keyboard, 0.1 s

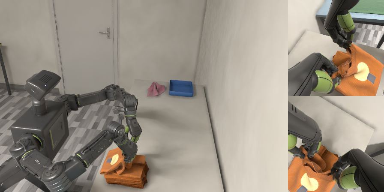R -63 838 942, -33 90 29, 94 33 6, 0, tips 16 48 121, 21 56 124, 4 57 125, -12 53 121, -28 55 109. L -58 842 1048, -33 94 5, -66 -27 70, 0, tips 16 -45 122, 20 -58 125, 4 -55 124, -12 -52 121, -28 -54 110. Base. Camera 1827, 2 47 88, 100 -4 0

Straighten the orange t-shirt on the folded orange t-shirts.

R> d1 f1 L> d1 f1 w1
